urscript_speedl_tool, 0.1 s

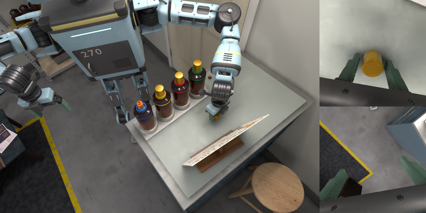R -515 624 388, 0 100 0, 99 0 13, 110. L 154 874 458, 0 100 0, 76 0 65, 50. Base. Camera 910, -12 85 51, 99 14 0

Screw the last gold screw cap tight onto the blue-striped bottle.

speedl(in_tool([0.000, 0.000, 0.000, 0.00, 0.00, 0.00]), a=5) # right
rq_move(0) # right
speedl(in_tool([-0.001, -0.001, 0.006, 0.00, 0.00, 0.00]), a=5) # left
rq_move(232) # left
set_base([0.000, 0.000, 0.00])
